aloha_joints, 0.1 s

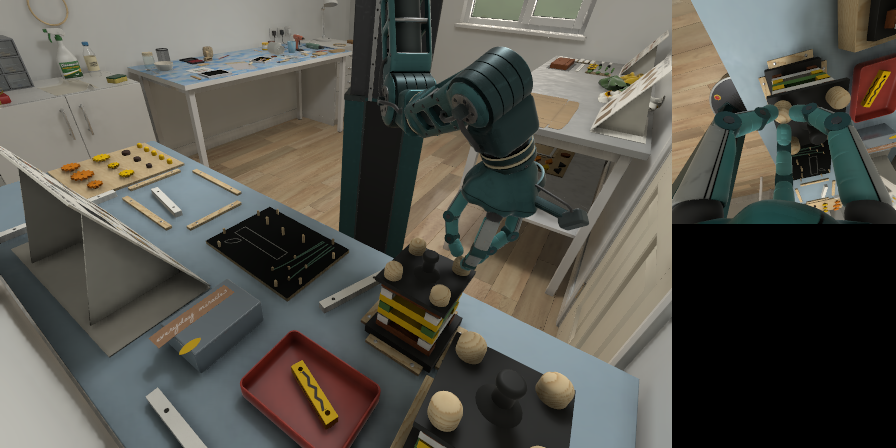R joints -20 26 90 36 -113 104, 468 189 169, 4 -11 -99, 37 -92 12, 16, tips 0 -16 153, 14 8 152, -14 8 153. Torso joints 798. Base. Camera 900 75 501, -80 -17 -58, -23 97 3
[-0.357, 0.454, 1.579, 0.631, -1.969, 1.816, 0.11, 0.000, -0.016, 0.153, 0.014, 0.008, 0.152, -0.014, 0.008, 0.153, 0.798, 0.000, 0.000, 0.000]

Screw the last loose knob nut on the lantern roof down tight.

[-0.354, 0.449, 1.576, 0.629, -1.962, 1.811, 0.11, 0.000, -0.016, 0.153, 0.014, 0.008, 0.152, -0.014, 0.008, 0.153, 0.798, 0.000, 0.000, 0.000]
